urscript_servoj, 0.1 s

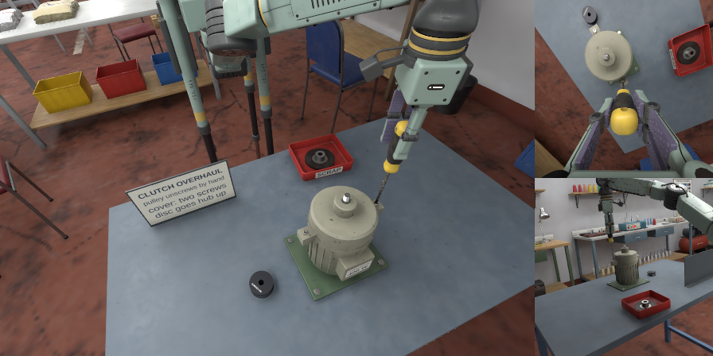R joints 12 122 -95 50 -62 106 156, 815 170 330, 0 0 -100, -91 42 0, 31. Torso joints 616. Base. Camera 1074 -124 628, -66 16 -74, 32 95 -8
servoj([0.2046, 2.1233, -1.6660, 0.8695, -1.0819, 1.8482, 2.7162])
rq_move(189)
set_torso([0.616])
set_base([0.000, 0.000, 0.0000])

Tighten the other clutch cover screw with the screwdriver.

servoj([0.1997, 2.1162, -1.6427, 0.8526, -1.0988, 1.8673, 2.5021])
rq_move(209)
